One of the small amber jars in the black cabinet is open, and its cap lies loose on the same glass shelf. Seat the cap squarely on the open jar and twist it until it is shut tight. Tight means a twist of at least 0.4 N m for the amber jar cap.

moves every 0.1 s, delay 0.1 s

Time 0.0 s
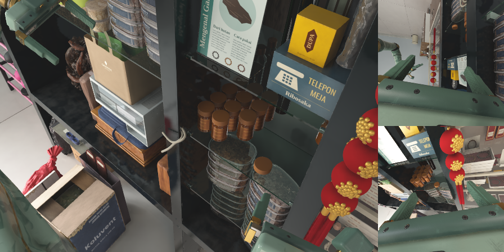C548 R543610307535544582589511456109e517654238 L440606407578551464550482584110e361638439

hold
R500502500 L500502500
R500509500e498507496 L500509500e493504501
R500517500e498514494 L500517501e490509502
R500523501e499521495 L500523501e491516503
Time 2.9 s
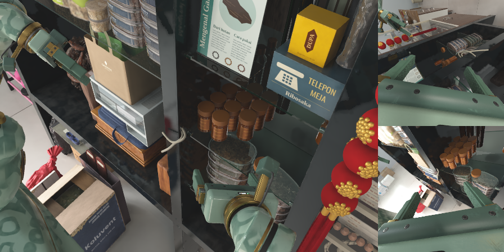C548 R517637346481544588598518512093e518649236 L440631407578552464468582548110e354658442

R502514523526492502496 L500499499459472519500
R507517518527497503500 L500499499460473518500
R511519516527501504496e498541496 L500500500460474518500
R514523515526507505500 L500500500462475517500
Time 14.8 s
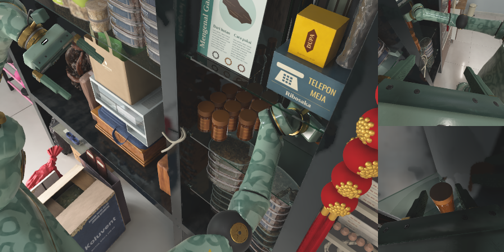C548 R601675411584540538541500409061e522668327 L440631407578552464448521417110e354658442

R503516501504498492500
R503517502505499491500
R503516502505499491500
R503514501504498492500
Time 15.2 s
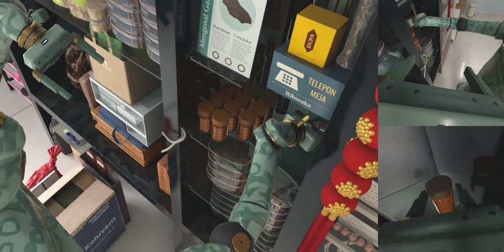C548 R602682412587526542543500410061e523676324 L440631407578552464448521417110e354658442

R502510500503498494500
R501505500
hold
hold
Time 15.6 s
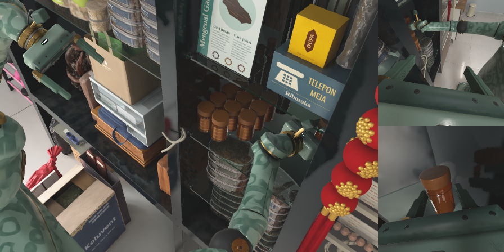C548 R603686412588518544545500411061e523679323 L440631406578552464448521417110e354658442

hold
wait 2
R499499499
hold
hold
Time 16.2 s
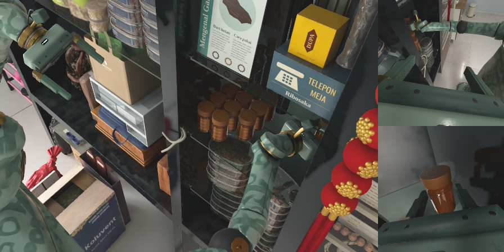C548 R603685412588518544545500411061e523679323 L440631407578552464448521417110e354658442

hold
R499499500500500499460
R499499500500500499460
R500499500500500500460
R500499499500500500490
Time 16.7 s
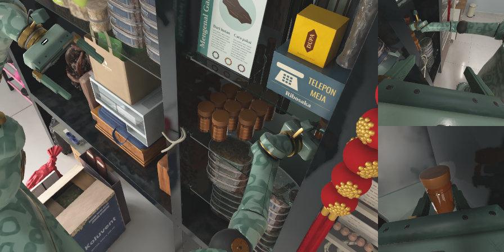C548 R603685412588517544545500411044e523679323 L440631407578552464448521417110e354658442

R496496497500500500490
R491490495500499500490
R480489490500498500500
R465492482500496500500
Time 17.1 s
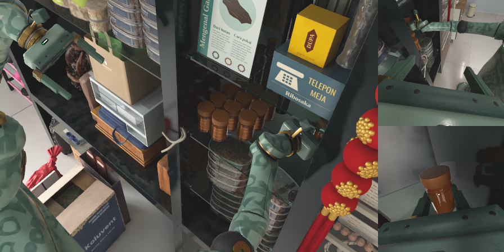C548 R600683411588518545546500411044e525680318 L440631407578552464448521417110e354658442

R455497477501494500500 L502503497501500501500
R451498475501493500500 L506511493502500504500
R450498475500493500500 L513521488503500507495
R450498475500494500500 L519530484505500510500
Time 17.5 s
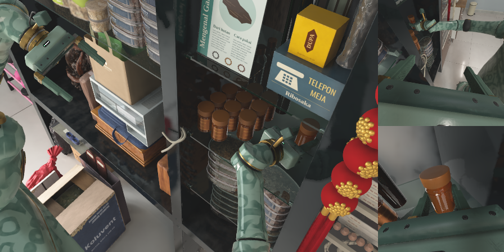C548 R584682403584517552552500415044e528686305 L441633405576554465447521418110e355657442

R450499475500494501500e503507470 L523536480506500513491
R449499475500493501500 L525539478507500514500
R449499475500493500500 L524540478507500514487
R450499476500493500500 L524540479507500514500
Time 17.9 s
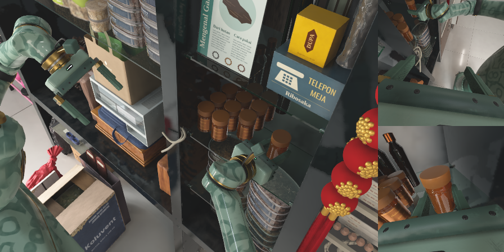C548 R560681392578518561561500421044e529691289 L452650397564571470443517420106e371654443

R450502477500492500500 L524540479507500514496
R450508477500490500500 L525540479507500514500
R451517478500488501500 L524540479507499514496
R455526481501486501500 L524539479507499513500
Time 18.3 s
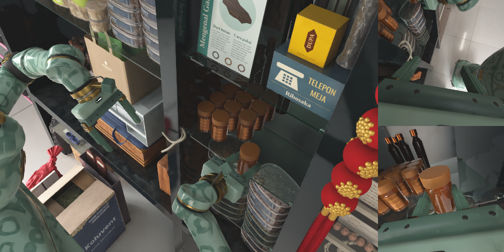C548 R541683383571517569570499428044e529693282 L462665389549584477440513421092e385652441

R458533484501484500500 L524538479507500513496
R461539486500482500500 L524538479507500514500
R463543486500482500500 L524538479507500513497
R464545487500481501500 L524538479506500513500
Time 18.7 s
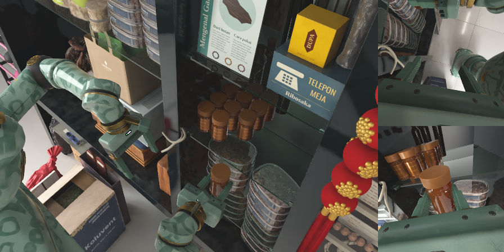C548 R521698376551517584585500448044e525695264 L474684379528595487438508422081e409650431

R464545487500481501500 L525537479506500512500
R465544487500481500500 L526536479506500511500
R464544486500482500500 L527535478505500510500
R466544486500482500500 L526532478504500509500
